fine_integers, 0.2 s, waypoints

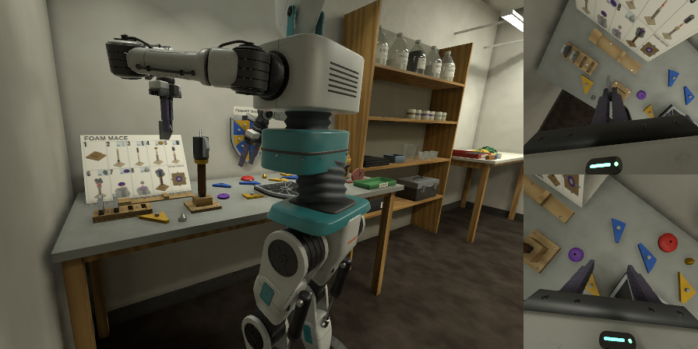R 466 -140 908, 37 9 -92, 24 -97 0, 78. L 525 214 1066, 0 0 -100, 49 -87 0, 7. Base. Camera -383 644 1100, 67 -71 -21, -72 -69 3
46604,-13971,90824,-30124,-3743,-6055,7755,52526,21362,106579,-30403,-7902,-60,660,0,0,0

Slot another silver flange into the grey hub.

46598,-13966,90809,-30122,-3745,-6054,7755,51176,18291,108479,-29687,-10262,-60,29,-6,2,0
